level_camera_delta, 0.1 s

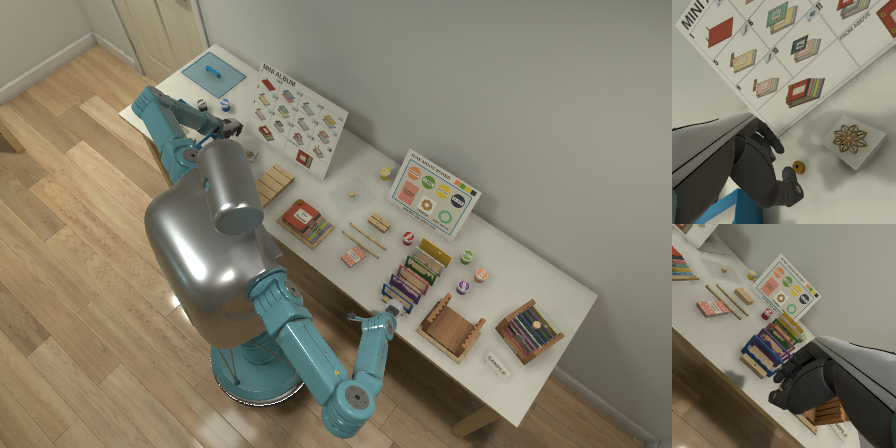R 172 1466 487, 0 100 0, 61 0 79, 11, tips 15 33 125, 22 60 126, 4 60 125. L -396 1606 1286, 0 100 0, -52 0 -85, 14, tips 17 -26 106, 18 -66 107, 6 -44 74. Base. Camera 2438, 1 87 49, 100 -1 0

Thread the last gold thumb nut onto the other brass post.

R500500500500500500501t500499500i500500500m500500500 L501500500500500500501t500501501i500497501m500500501 B500500500
